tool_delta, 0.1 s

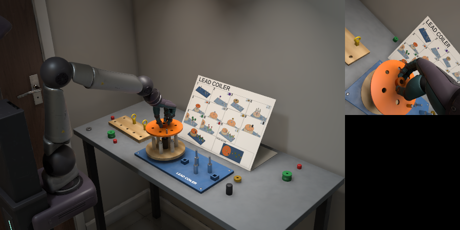R -72 777 1517, 2 100 -2, 63 0 78, 20, tips 15 29 124, 24 64 125, 6 64 125, -10 43 56, -22 42 51. Base. Camera 1733, -2 44 90, 100 5 0

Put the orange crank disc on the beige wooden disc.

R500500516500500500485t502519494i499492498m500490496r500499500l501499501
